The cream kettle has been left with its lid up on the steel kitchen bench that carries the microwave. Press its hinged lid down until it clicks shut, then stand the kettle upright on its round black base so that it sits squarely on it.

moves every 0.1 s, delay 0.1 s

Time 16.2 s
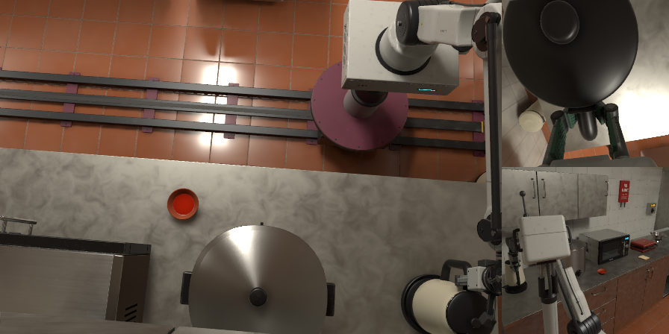C579 R633794230498599489401500514004e629708362

hold
hold
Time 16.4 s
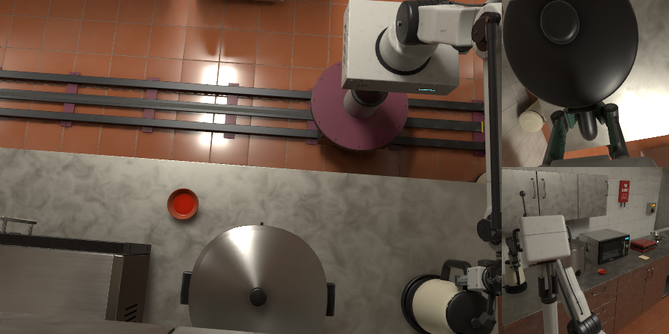C579 R633794230498599489401500514004e629708362

hold
hold
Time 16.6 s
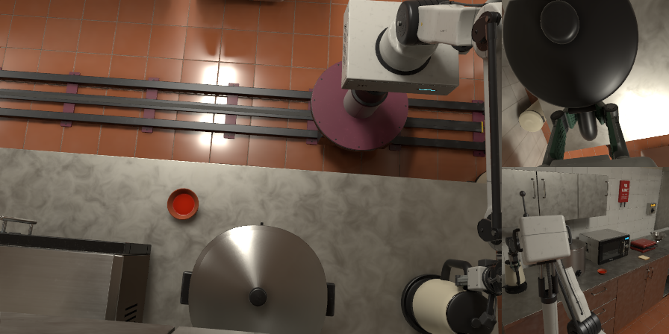C579 R634794230498599489401500514004e629708362

R500500501
R501505501
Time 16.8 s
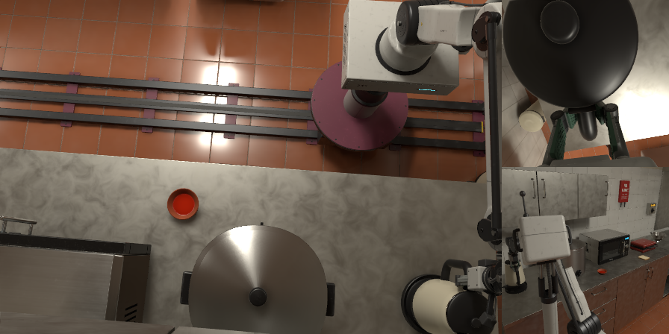C579 R633794230498599489401500514004e629708362

R502511501
R502513501
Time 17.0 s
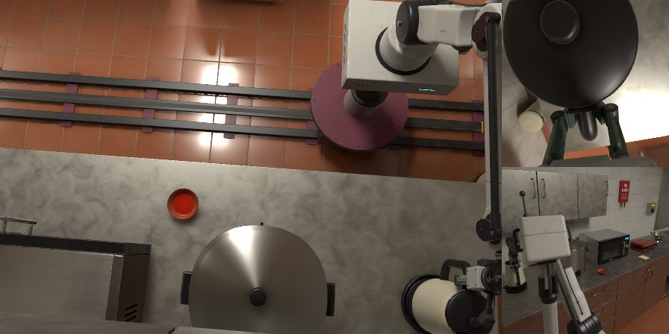C579 R634796230498599489401500514004e629708362

R501512502
R500509501
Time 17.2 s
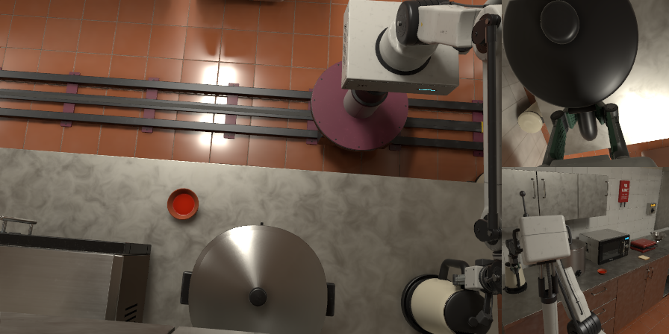C579 R634799230498599489401500514004e629708361

R500506501496500500500
R500505501
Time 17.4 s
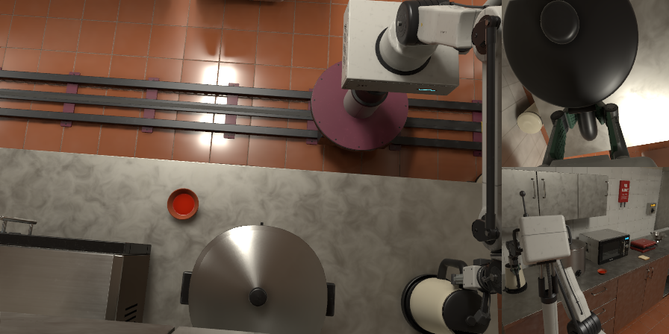C579 R634801230498599489401500514004e629709361

hold
R500498501
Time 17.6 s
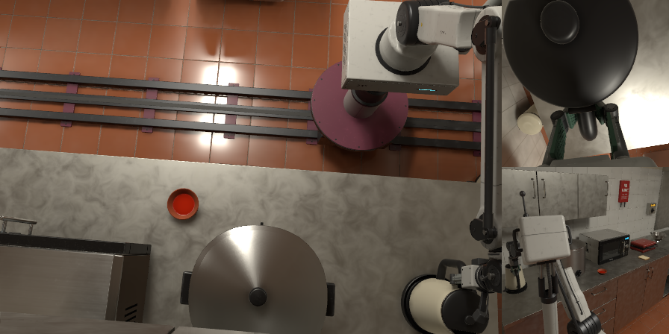C579 R634803230499599488401500514004e629709361

hold
hold
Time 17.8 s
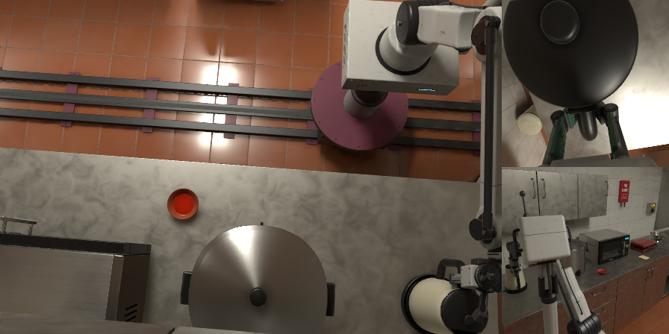C579 R634803230498599488401500514004e629709361

R500500500500500500540
R500500500500500500540
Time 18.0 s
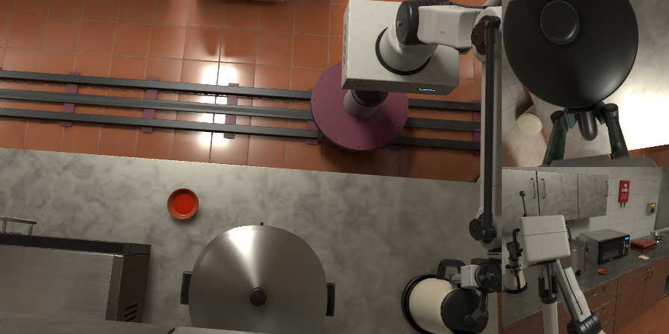C579 R634803230499599488401500514004e629709361

R500500500500500500540
R500500500499500500536
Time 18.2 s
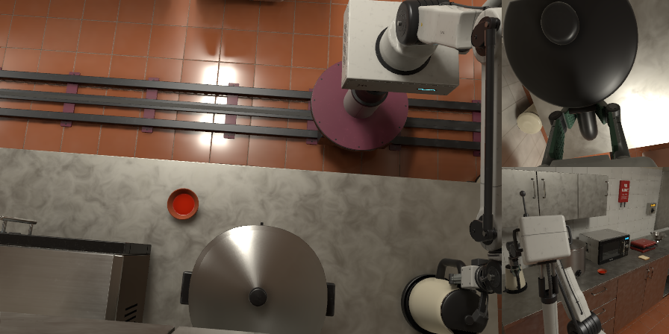C579 R634803230499599489401500514018e629709360

hold
hold
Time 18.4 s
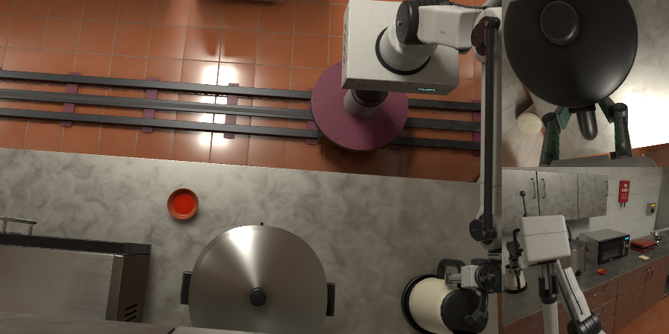C579 R634803230499599489401500514045e629709360

R500499500
R500493502
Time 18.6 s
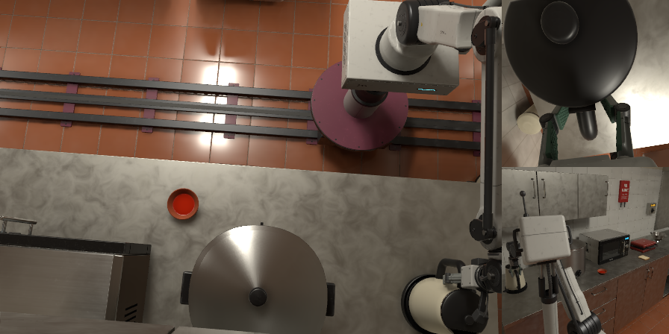C579 R634803230499599488401500514048e629709360

R501484504
R501470508
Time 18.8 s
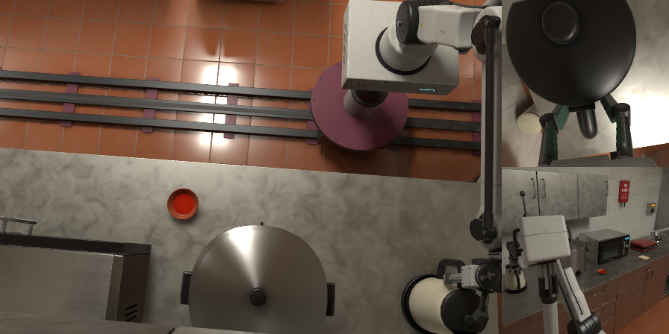C579 R634802231499599488401500514048e629709361

R502459513
R503454524
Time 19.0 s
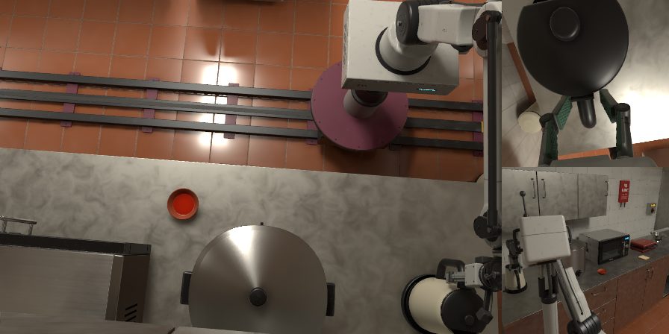C579 R634797232499599488401500514048e629708363

R505454534
R506459540
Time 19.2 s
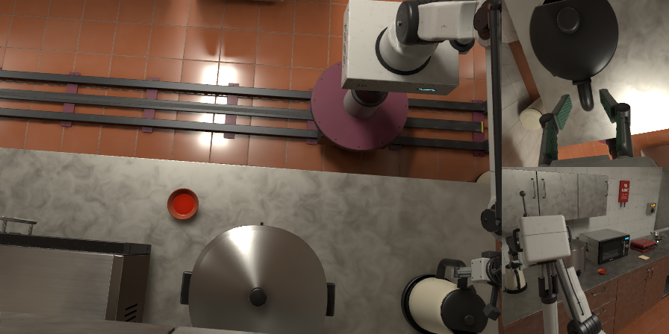C579 R635789236499599488401500514048e629705367

R506466541
R505475534
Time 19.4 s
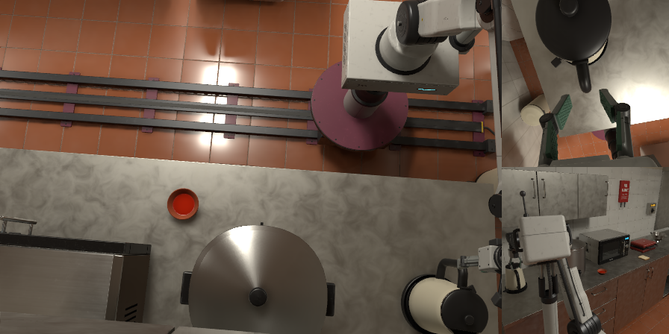C579 R636782243499599488401500514048e629701375

R504483525
R502490514
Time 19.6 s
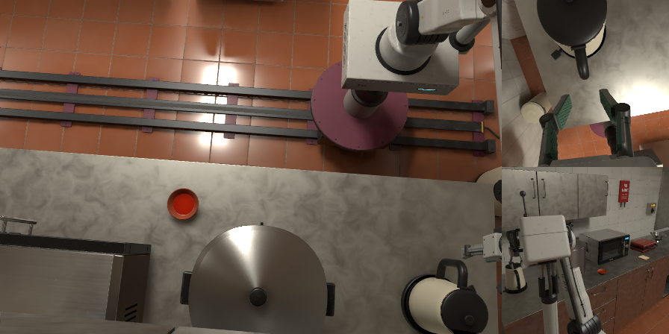C579 R637777249498599488401500514048e629698382

hold
hold
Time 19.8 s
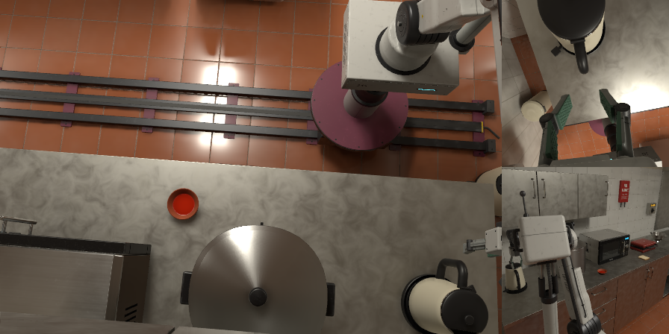C579 R637776251498599488401500514048e629697385

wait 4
R500501500
hold
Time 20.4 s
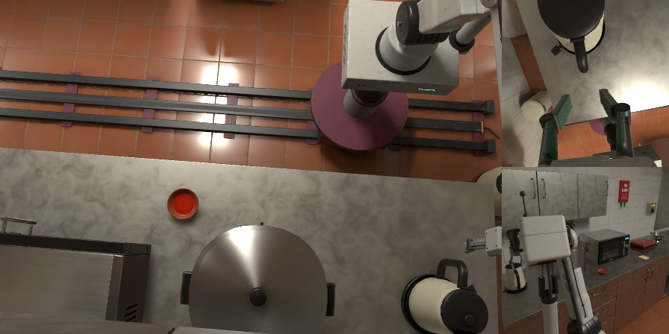C579 R637776251499599488401500514048e629697385

hold
hold
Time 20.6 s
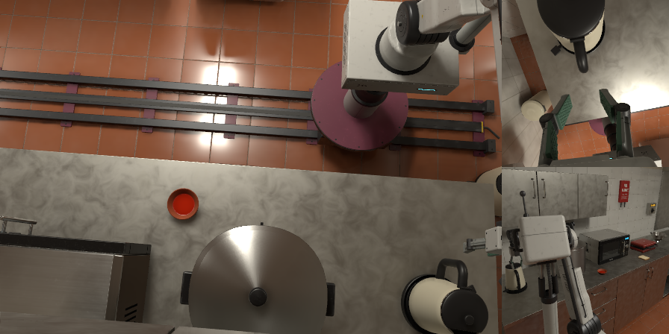C579 R637776251499599488401500514048e629697385

hold
hold
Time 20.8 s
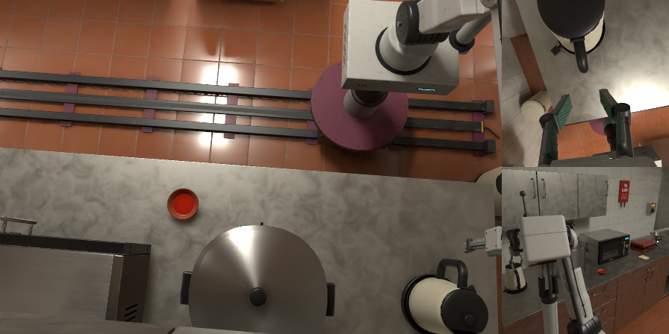C579 R637776251499599488401500514048e629697385

hold
hold
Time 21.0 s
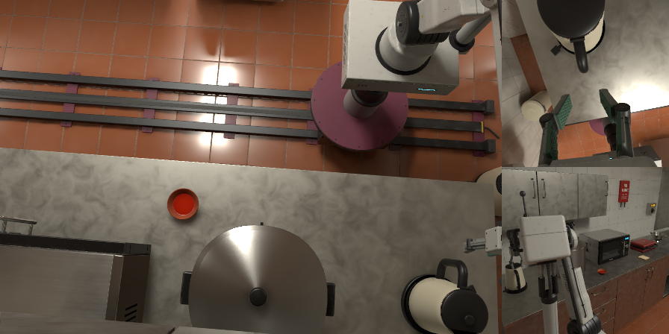C579 R637776251499599488401500514048e629697385

hold
hold
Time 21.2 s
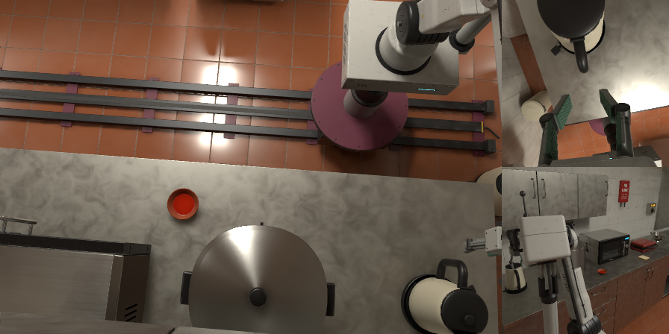C579 R637776251499599488401500514048e629697385

done
